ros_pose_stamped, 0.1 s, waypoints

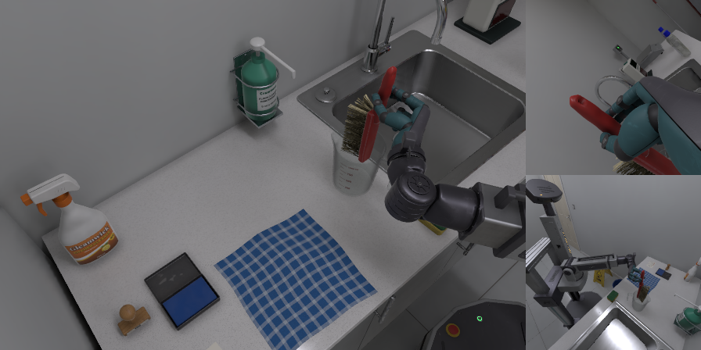R 599 -265 322, 61 -79 3, -79 -61 -1, 18, tips 14 28 122, 24 60 122, 6 60 123, -8 28 64, -17 31 56. Camera 739 406 923, 10 -60 -80, -99 -12 -3
pose: {position: {x: 0.5987, y: -0.2647, z: 0.3225}, orientation: {x: 0.622, y: -0.310, z: 0.646, w: 0.315}}
gripper: {position: 0.0175}
thumb: {thumb_x: 0.0137, thumb_y: 0.0276, thumb_z: 0.1217}
index: {index_x: 0.0238, index_y: 0.0602, index_z: 0.1224}
middle: {middle_x: 0.0057, middle_y: 0.0601, middle_z: 0.1225}
ring: {ring_x: -0.0078, ring_y: 0.0284, ring_z: 0.0642}
little: {little_x: -0.0168, little_y: 0.0312, little_z: 0.0563}

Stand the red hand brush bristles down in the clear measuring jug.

pose: {position: {x: 0.5980, y: -0.2646, z: 0.2550}, orientation: {x: 0.628, y: -0.306, z: 0.640, w: 0.320}}
gripper: {position: 0.0025}
thumb: {thumb_x: 0.0164, thumb_y: 0.0444, thumb_z: 0.1165}
index: {index_x: 0.0229, index_y: 0.0552, index_z: 0.1214}
middle: {middle_x: 0.0054, middle_y: 0.0527, middle_z: 0.1196}
ring: {ring_x: -0.0080, ring_y: 0.0283, ring_z: 0.0633}
little: {little_x: -0.0168, little_y: 0.0312, little_z: 0.0566}
